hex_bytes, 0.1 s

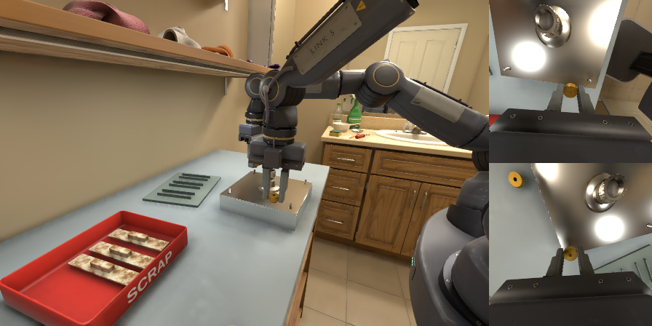R 39 218 668, 1 100 0, -61 0 -79, 24. L 73 224 459, 0 100 1, 93 0 -37, 24. Base. Camera 301, 1 31 95, 100 -3 0

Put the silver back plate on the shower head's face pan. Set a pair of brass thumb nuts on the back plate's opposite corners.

800800800800800800D5480C89A7E28028025E1D68800800800
